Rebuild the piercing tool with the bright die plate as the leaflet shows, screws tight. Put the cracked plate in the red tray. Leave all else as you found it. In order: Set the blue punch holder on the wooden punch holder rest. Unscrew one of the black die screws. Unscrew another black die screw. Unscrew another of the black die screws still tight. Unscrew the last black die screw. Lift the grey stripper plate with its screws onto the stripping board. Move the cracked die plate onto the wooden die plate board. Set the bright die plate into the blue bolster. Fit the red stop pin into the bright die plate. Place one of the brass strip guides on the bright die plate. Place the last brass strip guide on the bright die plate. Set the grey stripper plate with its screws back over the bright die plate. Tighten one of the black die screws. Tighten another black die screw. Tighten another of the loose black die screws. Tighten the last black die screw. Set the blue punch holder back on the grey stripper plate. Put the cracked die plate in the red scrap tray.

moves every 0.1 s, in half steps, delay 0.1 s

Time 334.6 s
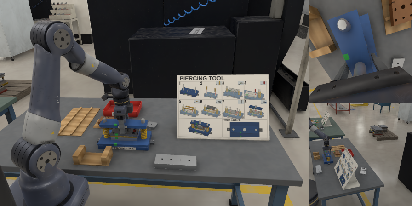C526 R460645485501600501512499599072e422532432

hold
hold
hold
R500478498
R500456498
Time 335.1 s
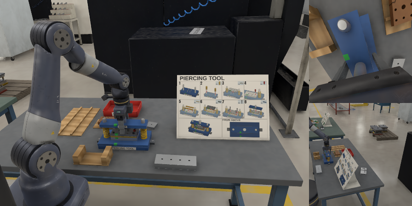C526 R460645485501600501512499599072e422532432

R500442498
R500440500
R495426509500500502500
R487420520501500504506
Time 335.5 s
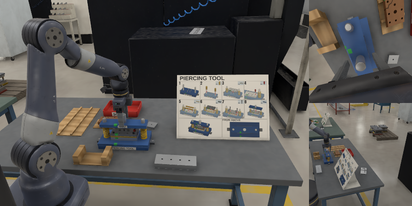C526 R460632485501600501512499599072e417529426

R473444547501500508500
R459476571500500512500
R449506585500498514500
R446520589502498516500
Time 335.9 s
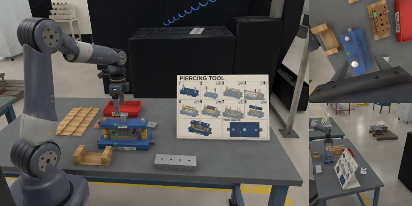C526 R453622497494600501512500599078e418531432

R446528591502500516500
R446530591502500516500
R447536587504500515500
R452548580504500515500
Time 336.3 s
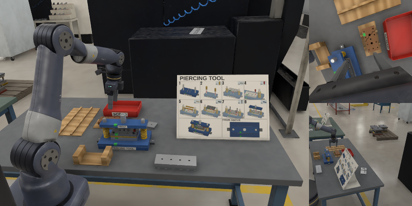C526 R442628517483598502511500599078e420538447

R463570559502500510500
R478584537501500506500
R490574515501500504500
R497556504
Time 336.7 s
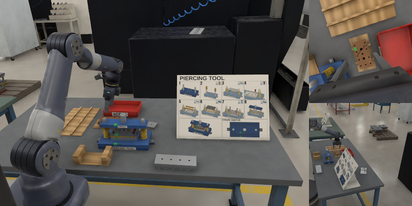C526 R435644528476597502511501599078e422547459

R500526498
R500508498
hold
hold
